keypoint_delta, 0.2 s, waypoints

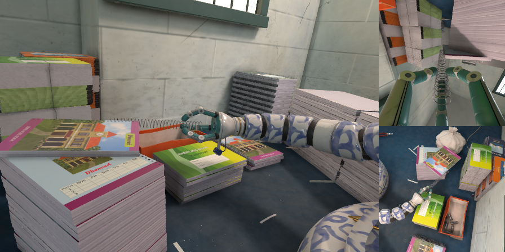R 11 241 700, -98 0 -19, 17 -45 -88, 22, tips 0 -19 146, 15 9 145, -18 10 146. Camera 480, 3 33 94, 100 -9 0

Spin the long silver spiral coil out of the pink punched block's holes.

R500503498501520498500476506t500494500i507503500m494502500
